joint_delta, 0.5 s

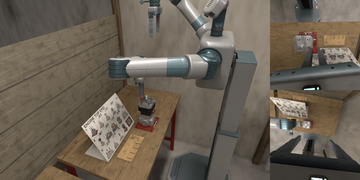R joints 133 24 -90 103 -47 97 -98, 438 -60 705, 0 0 -100, 0 -100 0, 128. L joints 98 36 -109 126 -93 75 -83, 473 141 312, 0 0 -100, -13 99 0, 21. Torso joints 925. Base. Camera 50 1110 977, 38 -78 -50, -91 -40 -6

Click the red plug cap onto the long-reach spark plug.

R500499500499500500500500 L499402520477513498578480 B500500500
